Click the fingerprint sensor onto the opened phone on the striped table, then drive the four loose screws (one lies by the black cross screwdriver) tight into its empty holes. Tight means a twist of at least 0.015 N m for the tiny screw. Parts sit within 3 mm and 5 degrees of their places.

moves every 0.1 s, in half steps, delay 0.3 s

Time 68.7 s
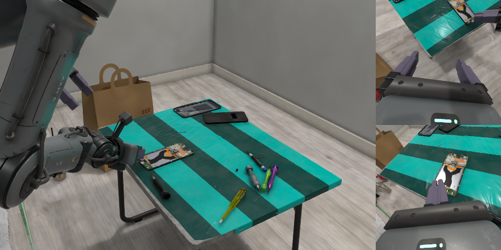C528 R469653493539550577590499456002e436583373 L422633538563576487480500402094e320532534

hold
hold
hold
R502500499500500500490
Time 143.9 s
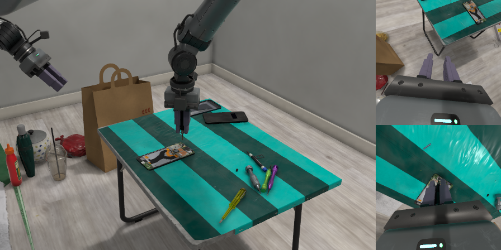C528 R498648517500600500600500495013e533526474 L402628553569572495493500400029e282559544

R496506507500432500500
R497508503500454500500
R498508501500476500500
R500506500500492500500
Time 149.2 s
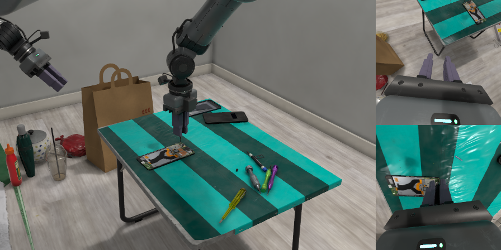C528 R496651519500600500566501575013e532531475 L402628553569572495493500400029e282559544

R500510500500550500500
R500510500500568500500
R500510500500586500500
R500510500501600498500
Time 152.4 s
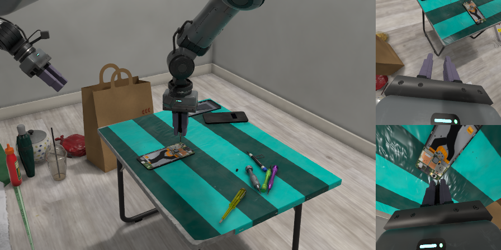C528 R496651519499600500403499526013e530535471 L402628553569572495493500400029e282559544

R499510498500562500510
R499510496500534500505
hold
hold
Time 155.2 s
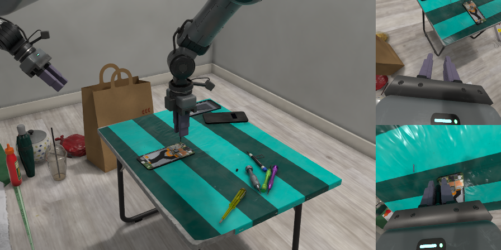C528 R497651519500600500561500421018e531532474 L403628553569572495493500400029e282559544

R496510495498384501500
R497510497500384500500
R496510495500386500500
R496510495498386501500
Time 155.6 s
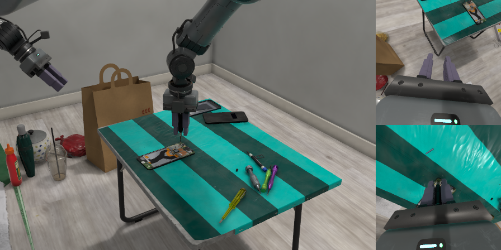C528 R497651519500600500600500495018e532532475 L403628553569572495493500400029e282559544

R496510495498390501500
R497510497500410500500
R497510497500436500500
R496510495498464501500
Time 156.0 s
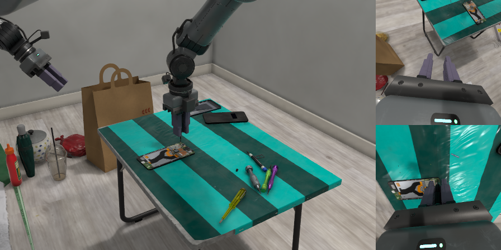C528 R497651519500600500568500573018e532531475 L403628553569572495493500400029e282559544

hold
hold
R499510496500500500500
hold
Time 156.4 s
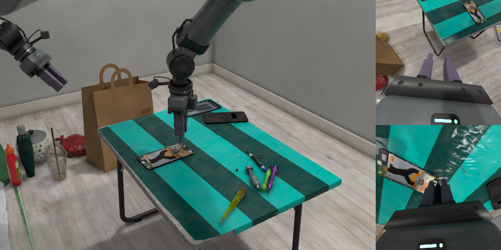C528 R496651519500600500524500597018e532531476 L403628553569572495493500400029e282559544

hold
hold
hold
R496510495500500500482
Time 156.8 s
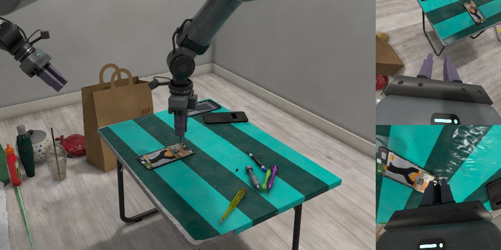C528 R497651519500600500523500597018e532531476 L403628553569572495493500400029e282559544

hold
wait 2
R497510497498504501500
R497510497498524501500
R497510497500550500500
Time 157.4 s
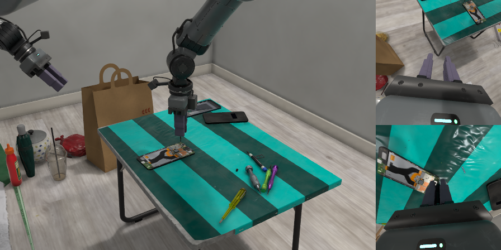C528 R496651519500600501523499597014e532531475 L403628553569572495493500400029e282559544

R497510497500580500500
R497510497500602500500
R497510497500612500500
R497510497500614500500
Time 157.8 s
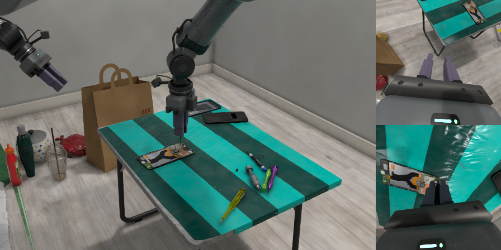C528 R496651519500600500549500587014e532531475 L403628553569572495493500400029e282559544

R497510497500614500500
R498510499500614500500
R498510499500614500500
R499510498500614500500
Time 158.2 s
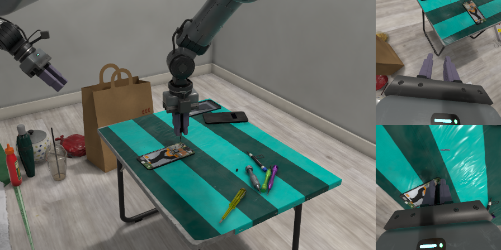C528 R496651519500600500598500522014e532531475 L403628553569572495493500400029e282559544

R499510498500614500500
R499510498500616500500
R499510498500616500500
R499510498500614500500
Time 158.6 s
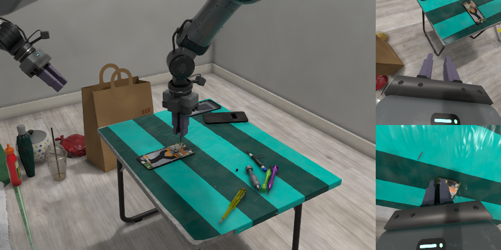C528 R496651519500600500580500440014e531532474 L402628553569572495493500400029e282559544

R499510498499614498500
R499510498498614499500
R499510498500614500500
R499510496500614500500
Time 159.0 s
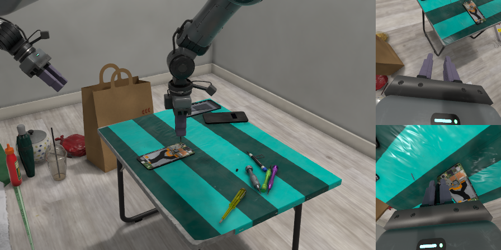C528 R496651519500600500506500400014e531532473 L402628553569572495493500400029e282559544

R499510496500614500500
R499510496500614500500
R499510496500614500500
R499510496498614501500
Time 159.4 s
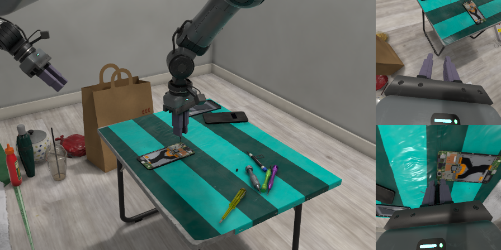C528 R496651519500600500428500431014e531534472 L403628553569572495493500400029e282559544

R499510496498616501500
R499510496500616500500
R499510496500614500500
R499510496500610500500
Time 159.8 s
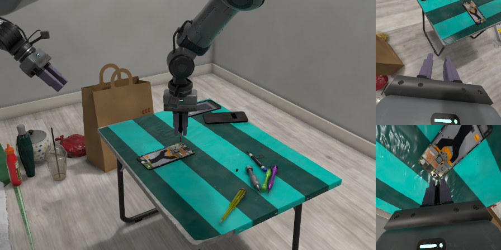C528 R496651519500600500401500510014e530535471 L403628553569572495493500400029e282559544

R499510496500590500500
R499510496500564500510
R499510496498536501505
hold
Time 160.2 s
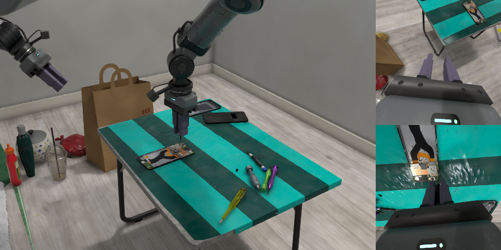C528 R496651519500600500441500581014e530536469 L403628553569572495493500400029e282559544

hold
hold
hold
R496510495500496500500
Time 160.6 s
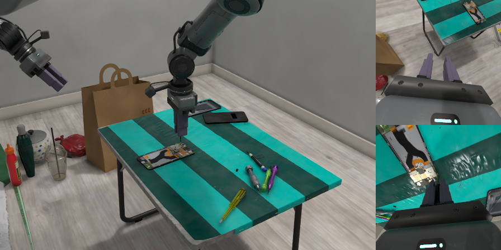C528 R496651519500600500460500592019e530537468 L403628553569572495493500400029e282559544

R496510495500476500500
R496510495500452500500
R497510497500422500500
R497510497500398500500
